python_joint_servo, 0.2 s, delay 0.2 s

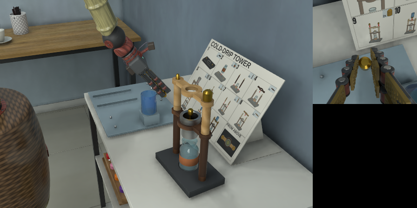R joints -17 20 49 86 -106 24 -40, 685 87 93, 57 -24 -78, -39 -92 0, 22. Torso joints 251. Base. Camera 83 -908 664, 44 76 -48, 86 -51 -2
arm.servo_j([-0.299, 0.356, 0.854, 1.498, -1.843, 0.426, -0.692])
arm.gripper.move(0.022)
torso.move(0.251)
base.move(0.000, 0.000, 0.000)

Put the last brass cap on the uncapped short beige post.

arm.servo_j([-0.228, 0.192, 0.749, 1.698, -1.725, 0.410, -0.838])
arm.gripper.move(0.012)
